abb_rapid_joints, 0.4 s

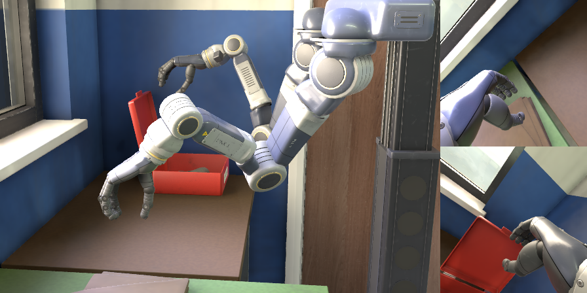R joints 40 34 2 114 34 -87 -20, 507 -400 1117, 50 -2 -87, 87 -5 50, 42, tips 15 18 124, 21 75 125, 4 75 125, -13 76 122, -27 78 109. L joints -32 41 64 105 -11 -95 -48, 504 263 952, 0 0 -100, -99 15 0, 42, tips 15 -18 124, 21 -76 126, 4 -75 125, -12 -76 122, -28 -78 109. Torso joints 619. Base. Camera 271 1365 1362, 4 -97 -24, -100 -5 0
T_ROB_R: MoveAbsJ [39.7,33.6,1.8,113.5,34.3,-86.9,-20.2], vmax, fine, tool0;
T_ROB_R: g_MoveTo 42.4;
T_ROB_R: Set_thumb [14.8,17.6,124.4];
T_ROB_R: Set_index [21.0,74.8,125.4];
T_ROB_R: Set_middle [4.0,75.2,125.1];
T_ROB_R: Set_ring [-12.6,76.0,121.9];
T_ROB_R: Set_little [-27.5,77.7,109.4];
T_ROB_L: MoveAbsJ [-32.2,40.5,64.5,105.1,-11.2,-94.6,-47.6], vmax, fine, tool0;
T_ROB_L: g_MoveTo 42.3;
T_ROB_L: Set_thumb [15.0,-18.3,124.2];
T_ROB_L: Set_index [21.1,-75.8,125.7];
T_ROB_L: Set_middle [3.8,-75.4,125.2];
T_ROB_L: Set_ring [-12.2,-76.0,121.7];
T_ROB_L: Set_little [-28.0,-77.9,109.4];
Set_torso [618.8];
Set_base [0.0,0.0,0.0];

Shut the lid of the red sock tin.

T_ROB_R: MoveAbsJ [36.6,39.0,0.1,105.6,31.1,-82.8,-18.9], vmax, fine, tool0;
T_ROB_R: g_MoveTo 26.7;
T_ROB_R: Set_thumb [14.9,25.1,124.4];
T_ROB_R: Set_index [21.0,66.4,125.4];
T_ROB_R: Set_middle [4.0,67.2,125.2];
T_ROB_R: Set_ring [-12.6,66.9,121.9];
T_ROB_R: Set_little [-27.5,69.2,109.4];
T_ROB_L: g_MoveTo 42.6;
T_ROB_L: Set_thumb [15.0,-18.4,124.2];
T_ROB_L: Set_index [21.3,-76.2,125.3];
T_ROB_L: Set_middle [3.7,-76.0,125.3];
T_ROB_L: Set_little [-27.9,-78.0,109.4];
Set_base [0.1,0.0,0.0];
